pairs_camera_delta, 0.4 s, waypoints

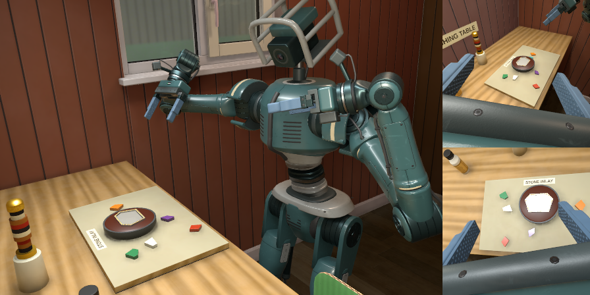R -192 -96 1227, -41 88 -24, -69 -13 71, 110. L 139 -85 865, -85 11 52, 51 -6 86, 110. Base. Camera 649, -6 -95 -31

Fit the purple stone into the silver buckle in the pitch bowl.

R: position x=-27 y=+33 z=+39 rotation rx=+9.1 ry=+12.3 rz=-1.5 | L: position x=+0 y=+0 z=+0 | base forward=+0 left=+0 turn_left=+0.0
